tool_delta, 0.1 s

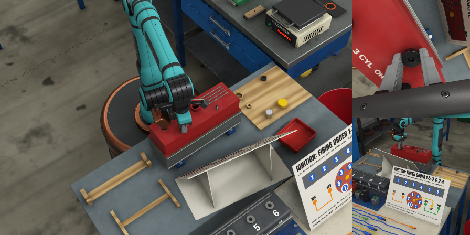R -69 1357 932, 0 100 0, 26 0 -97, 26. Camera 1553, -6 81 58, 100 7 0

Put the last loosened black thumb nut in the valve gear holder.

R501499499500500436474
